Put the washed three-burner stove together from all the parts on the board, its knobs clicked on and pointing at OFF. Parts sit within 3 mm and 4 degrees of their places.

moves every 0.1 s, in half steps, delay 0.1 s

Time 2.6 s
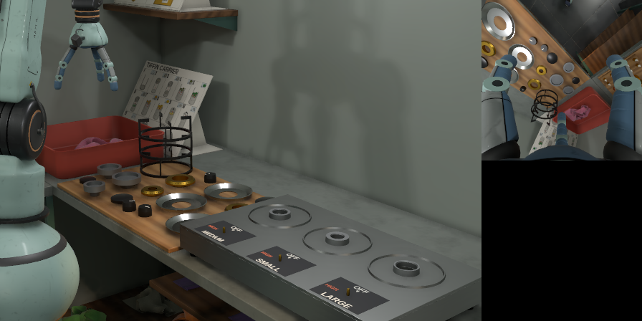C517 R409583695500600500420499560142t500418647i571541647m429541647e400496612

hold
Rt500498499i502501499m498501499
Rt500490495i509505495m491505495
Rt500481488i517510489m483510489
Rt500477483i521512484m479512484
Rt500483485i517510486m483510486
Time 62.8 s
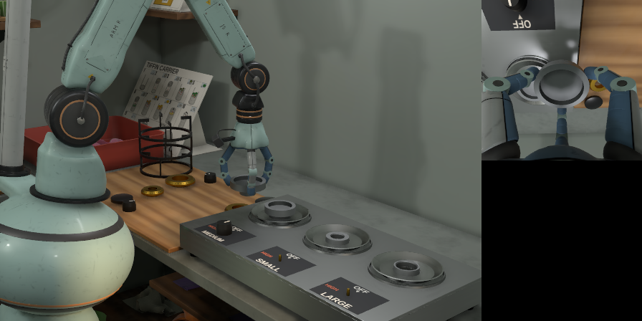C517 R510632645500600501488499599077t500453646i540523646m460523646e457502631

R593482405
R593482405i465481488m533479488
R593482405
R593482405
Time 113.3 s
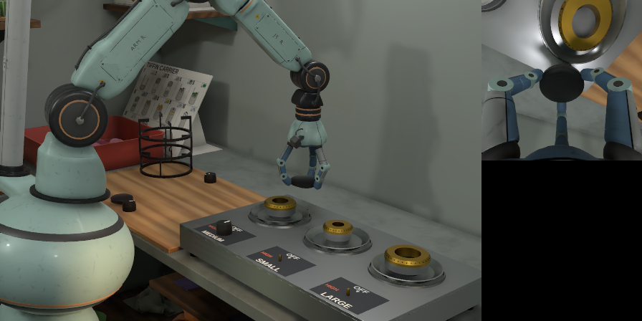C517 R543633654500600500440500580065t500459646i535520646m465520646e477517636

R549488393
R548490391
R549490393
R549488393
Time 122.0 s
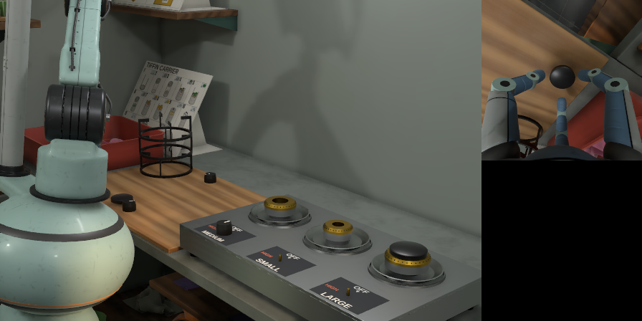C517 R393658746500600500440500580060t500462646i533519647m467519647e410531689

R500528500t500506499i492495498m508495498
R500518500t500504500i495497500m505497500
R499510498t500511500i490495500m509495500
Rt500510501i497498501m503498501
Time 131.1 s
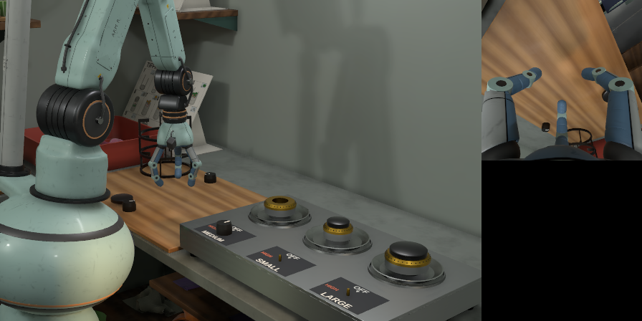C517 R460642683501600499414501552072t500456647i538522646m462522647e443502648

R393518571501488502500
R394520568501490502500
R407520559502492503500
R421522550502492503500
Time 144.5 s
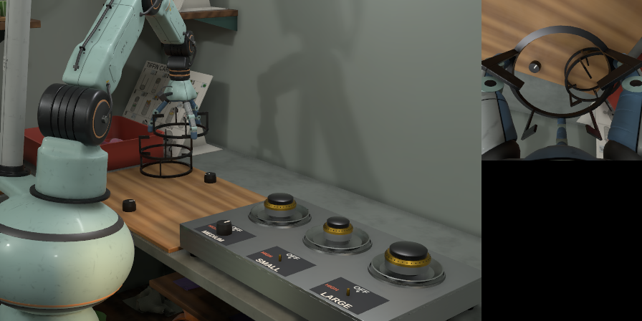C517 R462629755500600501453499588142t500412643i576543643m425543643e442527682

R566498389497508499500
R567498391497508499500
R567498391497508499500
R567498391498508501500
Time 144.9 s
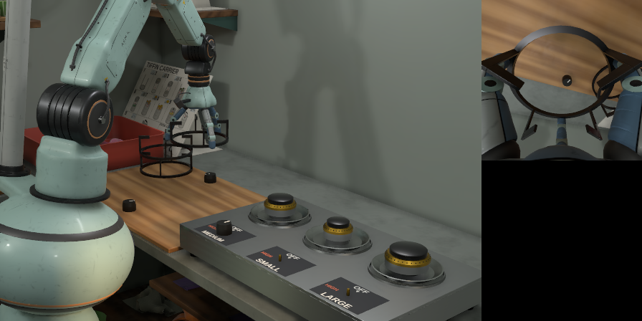C517 R477629730500600500458500591142t500412643i576543643m425543643e448516668

R568498390500508500500
R568498390499508498500
R567498391497506499500
R568500392497506499500
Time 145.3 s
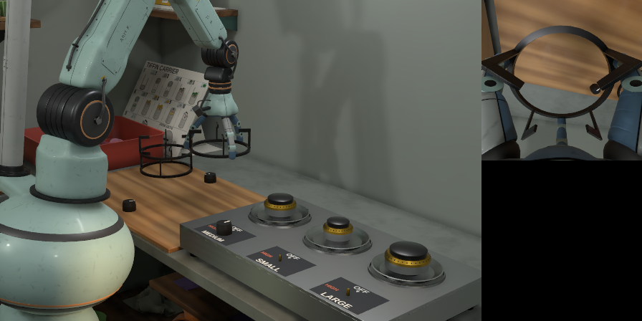C517 R491628706500600501464499593142t500412643i576543643m425543643e452509655

R568500392497508499500
R567498391497508499500
R568498390499508498500
R568498392499508498500
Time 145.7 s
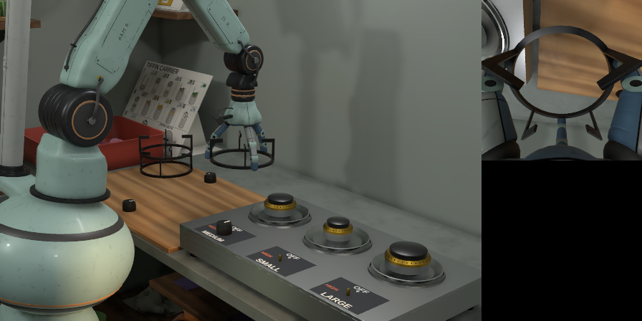C517 R506629682500600500469500595142t500412643i576543643m425543643e457506645

R567500391498508501500
R568500390498508501500
R569500391497508499500
R569500391497508499500
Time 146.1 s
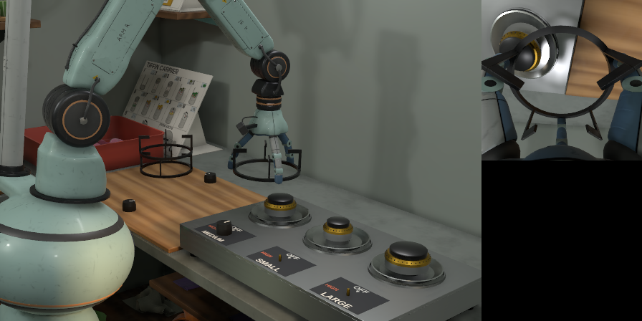C517 R521629658499600500474499597142t500412643i576543643m425543643e462506636

R569498391499508498500
R568500390499506498500
R568500390497506499500
R569504391497508499500
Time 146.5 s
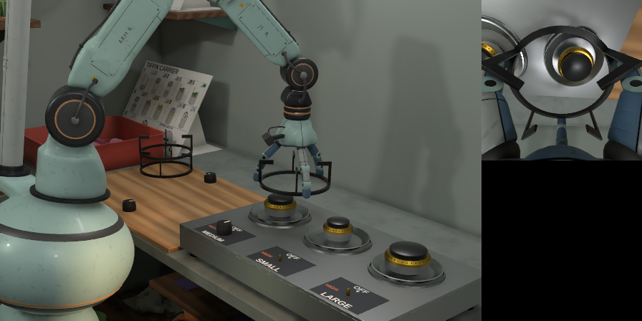C517 R536629634499600500479500598142t500412643i576543643m425543643e470509627

R569512391499508498500
R566522396499508498500
R555536413499506498500
R542548436497504499500
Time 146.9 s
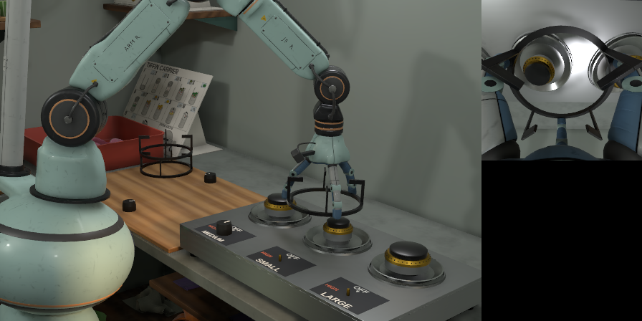C517 R550632610499600500485500599142t500412643i576543643m425543643e480516618

R525548462497504499500
R512542482
R504528495
R501516502
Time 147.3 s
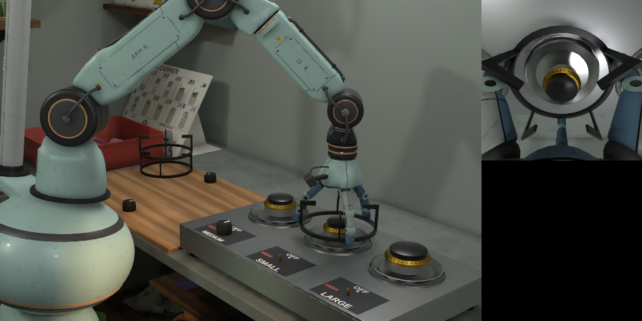C517 R555642603499600499487501599142t500412643i576543643m425543643e488524613

R499506503
hold
R500500500
hold
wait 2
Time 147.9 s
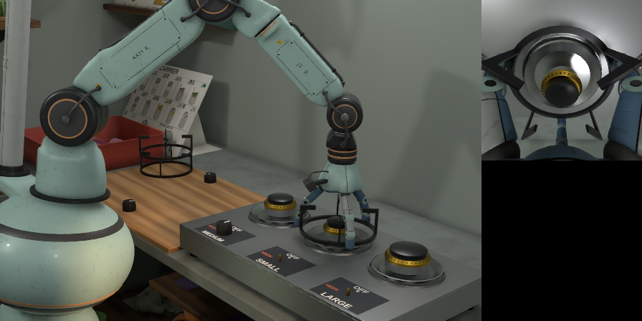C517 R555644603499600499487501599142t500412643i576543643m425543643e489525613

R498502501
R498508501502502499500
R501512502
R500514500
R500516500
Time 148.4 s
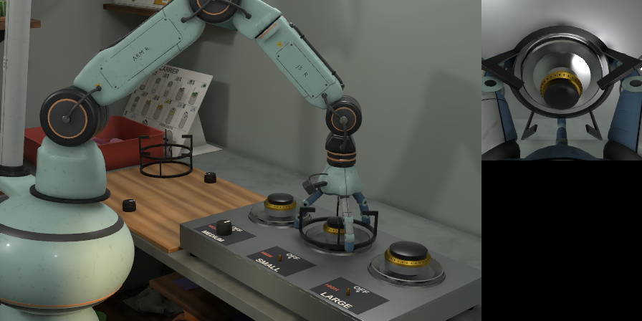C517 R555645603500600500488500599142t500412643i576543643m425543643e490526613

R500516500t500512504i480490507m519489507
R500512500t500504502i493497503m506496503
R500506500t500499499i501501499m499501499
Rt500497498i503502498m498502498
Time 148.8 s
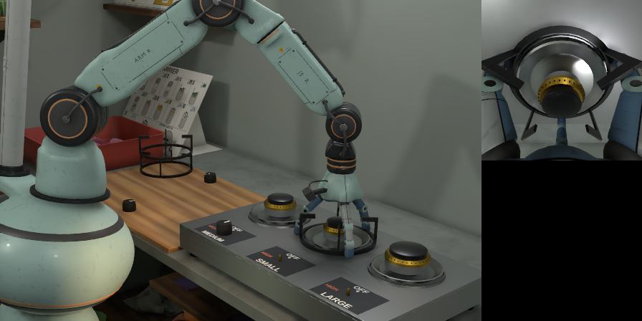C517 R555649603500600500488500599142t500412642i576543643m424543642e491528613

Rt500496497i504502497m496503497
Rt500492494i507504494m492505494
Rt500494496i505503496
Rm497502498
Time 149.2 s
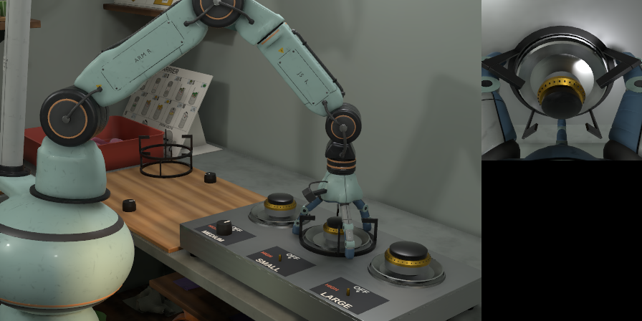C517 R555649603500600500488500599142t500406639i580546639m419546639e492528613

R500498500t500499500
R500490500i501501500
R500478500
R498458504
